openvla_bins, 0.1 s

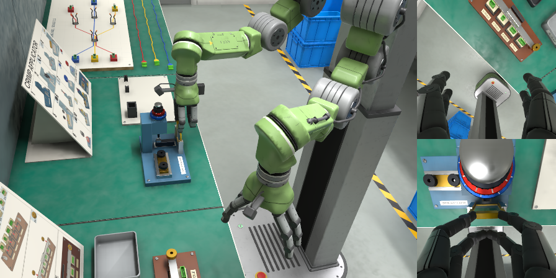R -71 -48 1300, -6 78 63, -21 -62 75, 34, tips 19 -24 147, 18 27 147, -18 6 142, -18 -7 142. L 107 185 877, -6 78 63, -82 -40 41, 126, tips 18 74 147, 18 -74 147, -18 -74 147, -18 74 147. Base. Camera 1681, 7 -78 -62

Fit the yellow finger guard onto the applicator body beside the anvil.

128 129 129 128 128 128 39 128 128 128 128 128 128 128 128 128 128 128 128 128 128 128 128 128 128 255 128 128 128 128 128 128 128 128 128 128 128 128 128 128 128
